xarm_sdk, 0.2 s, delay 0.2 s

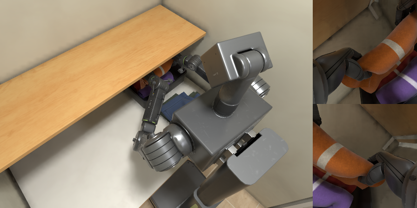R 588 -253 190, 46 14 -88, 88 7 47, 20, tips 12 22 105, 18 55 106, 4 54 105, -11 50 102, -23 50 92. L 567 -85 190, 46 -14 -88, -88 9 -47, 19, tips 13 -23 105, 17 -55 106, 3 -55 106, -11 -49 103, -23 -50 92. Base. Camera -81 362 1078, 43 -35 -83, -59 -81 3
right.set_servo_cartesian([587.7, -253.2, 190.3, 151.8, -5.1, 97.1])
right.set_gripper_position(214)
right.move_thumb(11.9, 21.8, 104.8)
right.move_index(17.7, 55.0, 105.7)
right.move_middle(3.5, 54.4, 104.8)
right.move_ring(-11.0, 50.0, 102.3)
right.move_little(-23.4, 50.0, 91.9)
left.set_servo_cartesian([566.7, -85.0, 189.8, -151.9, -4.6, -98.0])
left.set_gripper_position(201)
left.move_thumb(13.0, -23.5, 104.8)
left.move_index(17.4, -55.2, 105.8)
left.move_middle(3.4, -55.1, 105.6)
left.move_ring(-10.9, -49.3, 102.7)
left.move_little(-23.3, -50.5, 91.8)
base.move(0.0, 0.0, 0.0)

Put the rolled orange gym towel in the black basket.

right.set_servo_cartesian([582.0, -253.6, 168.3, 158.8, -5.0, 97.0])
right.set_gripper_position(174)
right.move_thumb(12.3, 24.7, 104.5)
right.move_index(17.6, 52.7, 104.6)
right.move_middle(3.7, 53.7, 104.1)
right.move_ring(-10.4, 49.6, 101.7)
right.move_little(-23.3, 50.8, 91.8)
left.set_servo_cartesian([560.9, -82.6, 168.5, -158.8, -4.9, -98.5])
left.set_gripper_position(170)
left.move_thumb(12.4, -25.5, 104.4)
left.move_index(17.4, -53.3, 105.4)
left.move_middle(3.4, -55.9, 105.6)
left.move_ring(-10.8, -48.5, 102.5)
left.move_little(-23.4, -50.8, 91.8)
base.move(0.1, -0.1, 0.0)
